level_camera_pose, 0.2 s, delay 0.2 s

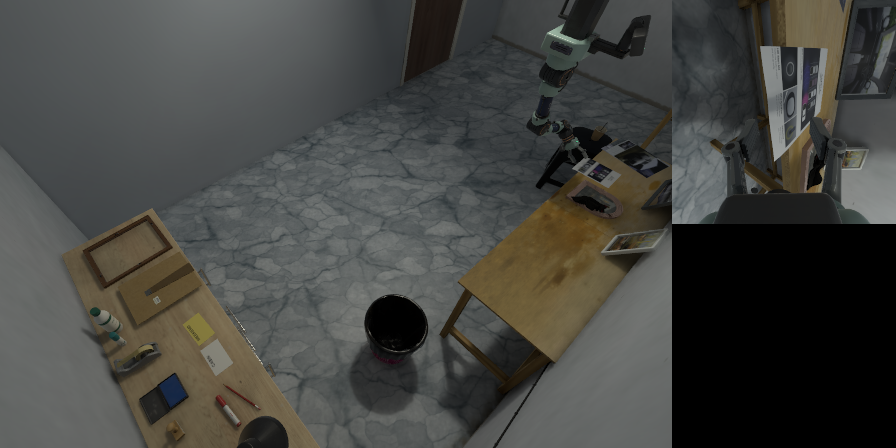R 1514 1562 1730, 53 57 -63, 37 -82 -44, 65. Base. Camera 2248, -1 79 62, 100 1 0
R878890682553557437537418456065 B500500500

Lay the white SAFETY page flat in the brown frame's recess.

R878893683553557438537418456065
